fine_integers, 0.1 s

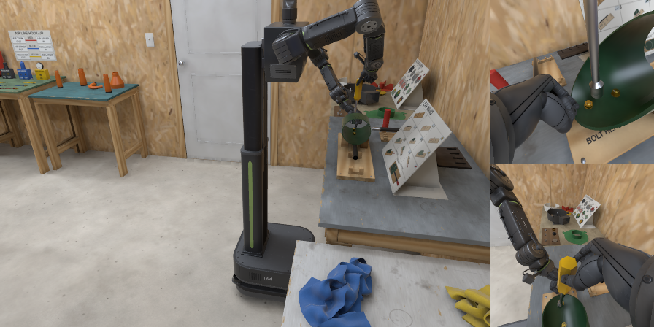R 383 126 1178, -45 28 -85, 52 85 0, 12, tips 14 23 104, 12 58 105, 5 38 52, -9 36 47, -19 36 42. L 383 156 947, 1 -50 -86, -100 3 -3, 0, tips 17 -37 68, 14 -42 105, 5 -36 63, -9 -34 55, -19 -32 50. Base. Camera 270 -1672 1595, -23 87 -43, 97 24 -3
38328,12575,117850,-7048,-24949,-2046,1206,1412,2345,10448,1207,5850,10515,542,3772,5230,-884,3630,4653,-1853,3553,4230,38306,15633,94701,18984,-19649,5375,0,1737,-3735,6778,1408,-4237,10522,486,-3615,6266,-864,-3393,5532,-1905,-3217,5047,0,0,0

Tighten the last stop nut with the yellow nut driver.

38358,12579,117868,-7069,-24938,-2050,0,1806,6330,8235,2120,1730,8160,540,3774,5223,-901,3649,4626,-1822,3551,4230,38289,15612,94469,18993,-19640,5335,0,1734,-3746,6783,1306,-4837,10622,488,-3576,6312,-865,-3394,5523,-1903,-3218,5040,-12,0,1
